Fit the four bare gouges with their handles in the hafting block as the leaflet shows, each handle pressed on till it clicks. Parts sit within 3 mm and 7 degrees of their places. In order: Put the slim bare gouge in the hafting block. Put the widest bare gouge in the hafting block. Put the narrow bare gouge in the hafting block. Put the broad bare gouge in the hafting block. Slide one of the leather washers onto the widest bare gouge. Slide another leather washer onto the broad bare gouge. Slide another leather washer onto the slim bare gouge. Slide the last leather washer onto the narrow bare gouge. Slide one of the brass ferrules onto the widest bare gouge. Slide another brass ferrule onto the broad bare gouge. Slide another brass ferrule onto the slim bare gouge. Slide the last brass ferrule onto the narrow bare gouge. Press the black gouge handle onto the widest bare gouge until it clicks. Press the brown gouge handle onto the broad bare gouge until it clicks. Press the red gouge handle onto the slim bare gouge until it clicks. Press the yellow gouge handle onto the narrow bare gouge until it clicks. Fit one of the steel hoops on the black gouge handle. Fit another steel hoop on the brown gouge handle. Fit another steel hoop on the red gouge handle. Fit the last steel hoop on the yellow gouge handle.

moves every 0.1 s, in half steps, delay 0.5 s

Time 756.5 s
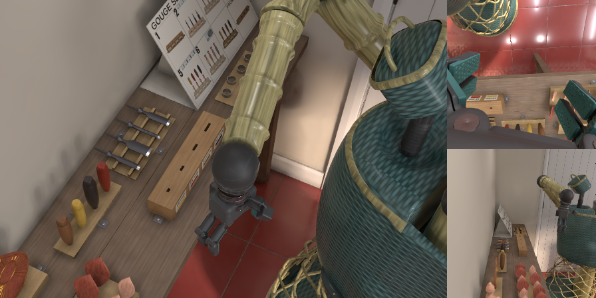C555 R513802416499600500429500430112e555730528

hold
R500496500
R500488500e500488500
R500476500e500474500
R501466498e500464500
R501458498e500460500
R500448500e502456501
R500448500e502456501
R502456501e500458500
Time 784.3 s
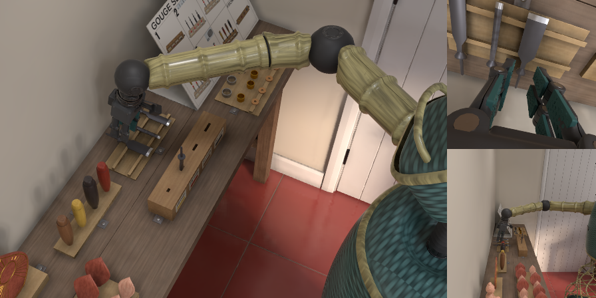C555 R446853519482598509455501410030e575789532

R467536516502498501500
R481534509
R491530504
R496526501
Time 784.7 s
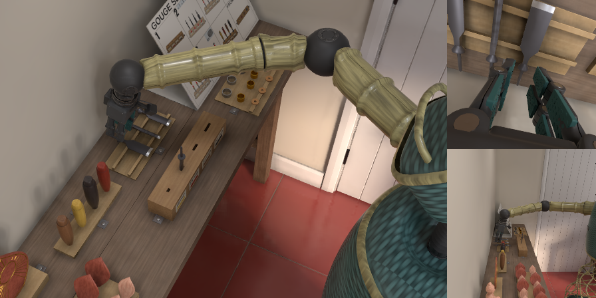C555 R442855521482598509456500410030e572790531

R498516499
hold
hold
R502500499499500502470
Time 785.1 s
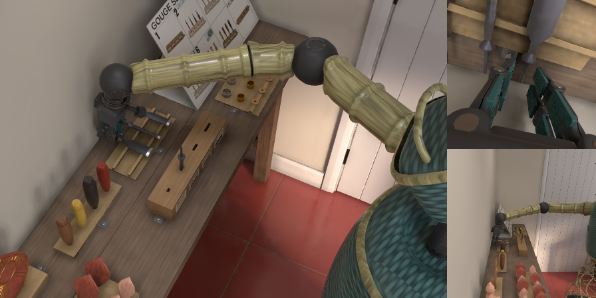C555 R436862524482598509457501410030e566793526

hold
R500500500500500500500
hold
hold
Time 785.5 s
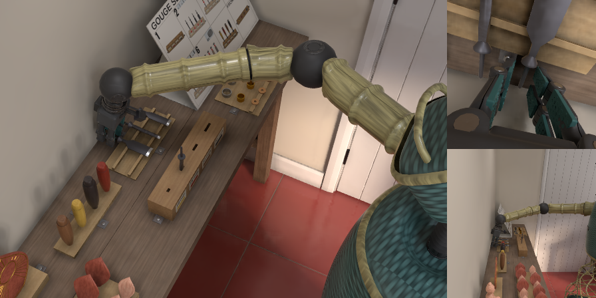C555 R435866524481598510457501410030e565795525

hold
hold
hold
R504478499501500502500e511498507
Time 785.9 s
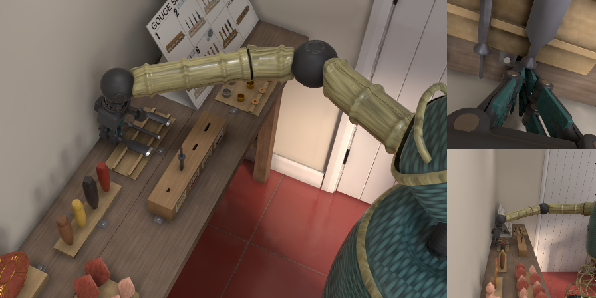C555 R435866524481598510457500410005e565795526

R510456501503500505500
R526444503508500517500
R543444503512500526500
R553446504513500530500
R553452504514500533500e599494547
R551456501514500533500e597508538
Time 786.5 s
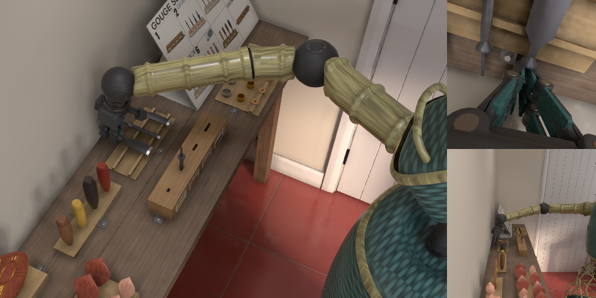C555 R436863524479597511457501410005e566795526

R551458501514500533500e597506534
R551456503514500533500e594502529
R553456502516498533500e591514522
R553454502516498533500e592516518
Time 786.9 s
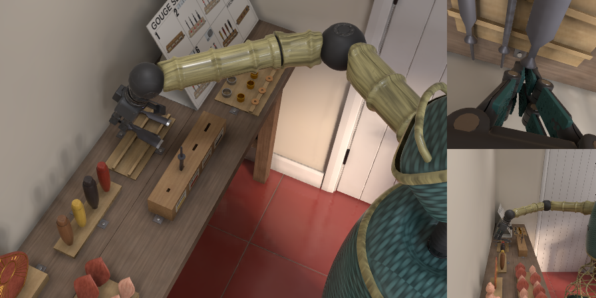C555 R443852525464591519456501410005e582790536

R553456502514500535500e590522513
R551456503514500535500e587528509
R551456503516500533500e582534503
R551456501516500533500e581538499
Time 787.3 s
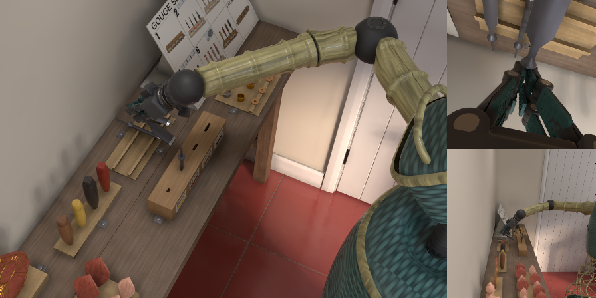C555 R456841525440574530456501410005e603791543

R553456502516500533500e580542494
R553460502515500535500e579540492
R553466502515500535500e578546488
R555470502515500535500
